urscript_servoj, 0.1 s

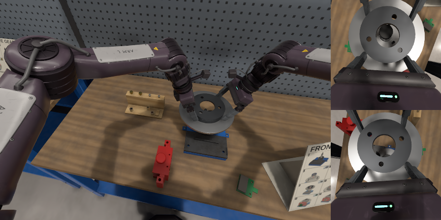R joints 110 47 -130 82 -48 38 -138, 566 -242 219, 0 47 -88, 100 1 1, 110. L joints 98 2 -109 67 -52 22 -105, 563 -120 220, 2 -39 -92, -100 -4 0, 110. Torso joints 864. Base. Head 0 50. Camera 140 -5 719, 63 0 -78, 0 -100 0
servoj([1.9213, 0.8283, -2.2605, 1.4367, -0.8337, 0.6660, -2.4146]) # right
rq_move(0) # right
servoj([1.7075, 0.0432, -1.9110, 1.1677, -0.9059, 0.3773, -1.8407]) # left
rq_move(1) # left
set_torso([0.864])
set_base([0.000, 0.000, 0.0000])
set_head([-0.0007, 0.8788])

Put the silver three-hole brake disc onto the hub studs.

servoj([1.9077, 0.8552, -2.2459, 1.4218, -0.7989, 0.7292, -2.4404]) # right
rq_move(23) # right
servoj([1.6867, -0.0320, -1.8819, 1.0935, -0.8512, 0.3802, -1.8256]) # left
rq_move(23) # left
set_torso([0.865])
